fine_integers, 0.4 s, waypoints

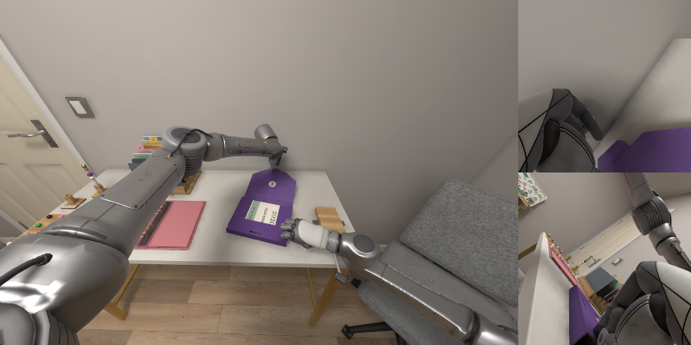R 510 26 33, 34 64 -69, -8 75 66, 0, tips 23 48 87, 19 50 134, 7 47 80, -10 43 71. L 868 116 64, -5 1 -100, -98 20 5, 35, tips 14 -15 125, 16 -85 126, 7 -47 81, -11 -43 71. Base. Camera 141 21 556, 79 19 -58, 24 -97 0
51049,2621,3341,675,26000,10045,0,2254,4801,8688,1881,5030,13390,682,4682,8022,-1036,4313,7149,86776,11576,6444,19645,-24091,-662,3463,1367,-1548,12496,1620,-8543,12623,670,-4720,8060,-1060,-4343,7114,0,0,0

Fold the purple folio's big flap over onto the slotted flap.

51029,2508,2998,756,26020,9997,0,2229,4845,8711,2164,3579,12705,676,4662,8035,-1038,4314,7141,86657,12062,2944,19348,-23729,-1526,3422,1396,-1544,12497,1622,-8558,12626,698,-4673,7986,-1061,-4363,7119,0,0,-7
